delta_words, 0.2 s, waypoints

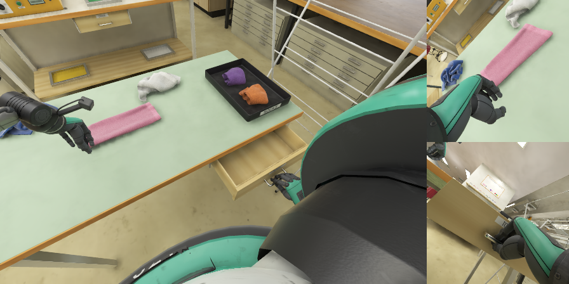R 272 685 304, -45 54 71, -28 -84 46, 0, tips 15 43 123, 22 50 125, 4 45 123, -13 47 122, -28 54 110. L -393 486 326, 11 97 -24, 41 -26 -88, 21, tips 16 -29 124, 21 -65 125, 4 -65 125, -13 -65 122, -28 -66 109. Base. Head -31 52. Camera 1374, 2 81 59, 100 -3 0

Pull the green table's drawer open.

R right 17 up 1 near 27 tipaway 0t507534481i497476488m501496497r500500500l502495498 L up 1 near 1 open 1t500500500i500500500m500499500r500500500l500499500 B499500500
